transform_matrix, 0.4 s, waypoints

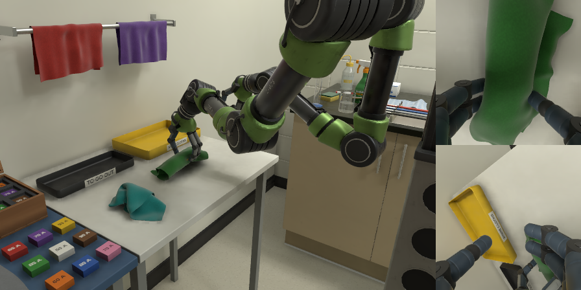R 588 -273 171, 57 0 -82, -77 34 -54, 39, tips 0 -29 146, 12 28 146, -12 28 147. L 640 -99 50, -2 0 -100, 100 8 -2, 46, tips 0 31 145, 12 -32 146, -12 -32 146. Base. Camera -100 804 549, 52 -77 -37, -83 -56 2
right matrix: -0.282 -0.768 0.575 0.588 -0.939 0.344 -0.002 -0.273 -0.196 -0.540 -0.818 0.171; gripper: 0.039; thumb: 0.000 -0.029 0.146; index: 0.012 0.028 0.146; middle: -0.012 0.028 0.147
left matrix: -0.080 0.997 -0.019 0.640 0.997 0.080 -0.001 -0.099 0.000 -0.019 -1.000 0.050; gripper: 0.046; thumb: 0.000 0.031 0.145; index: 0.012 -0.032 0.146; middle: -0.012 -0.032 0.146
base: 0.000 0.000 0.000

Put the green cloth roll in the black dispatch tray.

right matrix: -0.282 -0.768 0.575 0.588 -0.939 0.344 -0.002 -0.273 -0.196 -0.541 -0.818 0.172; thumb: 0.000 -0.028 0.146; middle: -0.012 0.027 0.147
left gripper: 0.031; thumb: 0.000 0.019 0.142; index: 0.012 -0.022 0.145; middle: -0.012 -0.021 0.144
base: 0.010 0.015 0.000
